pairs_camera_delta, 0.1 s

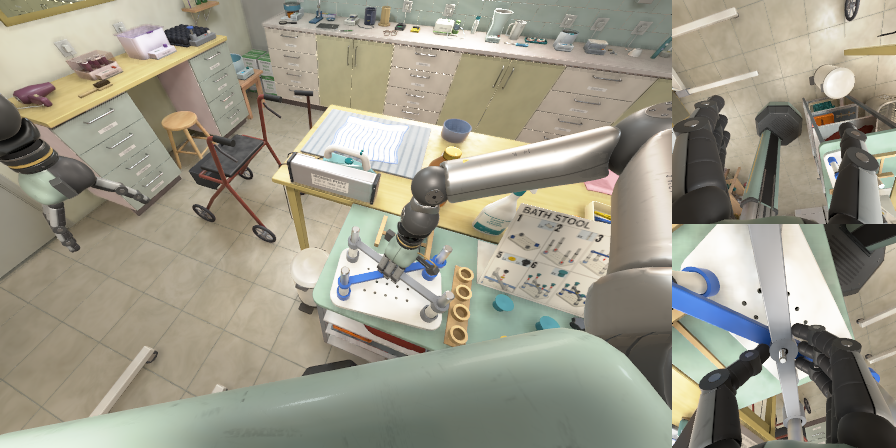R 170 129 679, -3 62 79, -70 55 -45, 30, tips 0 -25 144, 23 17 147, 0 23 147, -23 20 147. L -497 -14 507, 0 60 80, 64 -61 46, 126, tips 0 76 145, 23 -74 147, 0 -74 147, -23 -74 147. Base. Camera 765, 0 -59 -80

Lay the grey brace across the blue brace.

R: position x=+0 y=-5 z=-7 rotation rx=-0.2 ry=-0.2 rz=+0.2 grip=+4 thumb thumb_x=+0 thumb_y=-3 thumb_z=+0 index index_x=+0 index_y=+2 index_z=-1 middle middle_x=+0 middle_y=+2 middle_z=-1 ring ring_x=+0 ring_y=+2 ring_z=-1 | L: position x=+0 y=+0 z=+0 | base forward=+0 left=+0 turn_left=+0.0
